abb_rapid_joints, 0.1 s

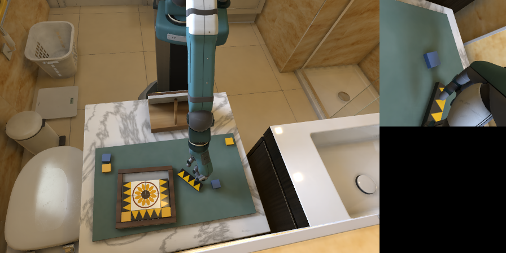R joints -7 50 91 8 -33, 680 69 51, 1 -33 -94, 82 54 -18, 26, tips 15 19 124, 15 75 125, 6 44 75. Torso joints 571. Base. Camera 936 -12 822, -49 7 -87, -1 100 9
MoveAbsJ [-6.9,50.0,90.9,8.5,-33.3], vmax, fine, tool0;
g_MoveTo 25.5;
Set_thumb [15.3,18.8,124.4];
Set_index [15.1,75.1,125.5];
Set_middle [6.1,43.5,74.7];
Set_torso [570.8];
Set_base [0.0,0.0,0.0];

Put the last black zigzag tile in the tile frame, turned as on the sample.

MoveAbsJ [-6.2,50.1,89.9,10.0,-25.4], vmax, fine, tool0;
g_MoveTo 25.8;
Set_thumb [15.4,18.8,124.5];
Set_index [14.9,75.2,125.4];
Set_middle [6.2,43.6,75.0];
